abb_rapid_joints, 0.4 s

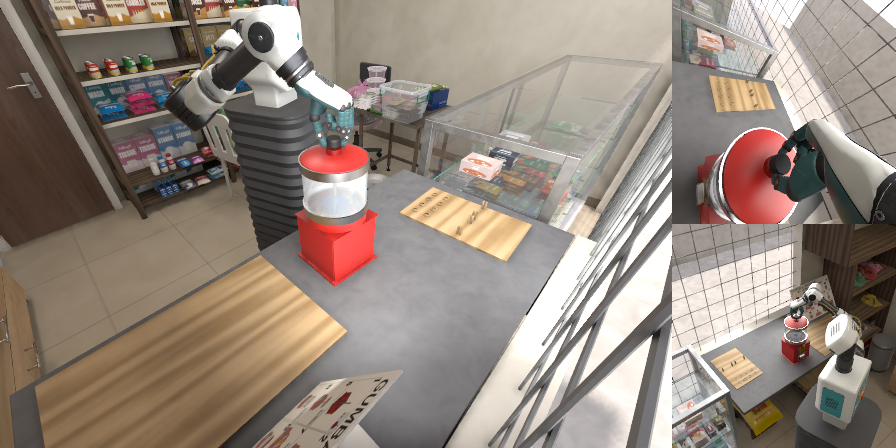R joints 30 69 102 81 -86 -10, 463 -472 334, 2 -2 -100, 92 40 1, 14, tips 13 26 124, 18 65 126, 7 45 70, -10 42 62, -22 41 56. Torso joints 432. Base. Camera 744 -1013 584, -37 70 -61, 89 45 -3
MoveAbsJ [29.6,69.2,102.1,81.0,-85.9,-9.5], vmax, fine, tool0;
g_MoveTo 14.4;
Set_thumb [13.0,25.6,124.2];
Set_index [18.4,65.1,125.6];
Set_middle [6.6,44.9,69.7];
Set_ring [-9.9,41.9,62.0];
Set_little [-22.0,41.1,56.2];
Set_torso [431.8];
Set_base [0.0,0.0,0.0];

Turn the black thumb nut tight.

MoveAbsJ [29.8,69.0,102.2,80.8,-86.1,-9.4], vmax, fine, tool0;
g_MoveTo 20.0;
Set_thumb [17.7,20.8,124.3];
Set_index [14.5,69.1,125.9];
Set_middle [6.6,44.8,68.9];
Set_ring [-9.9,41.9,61.6];
Set_little [-21.6,41.1,55.8];
Set_base [0.1,0.0,0.0];
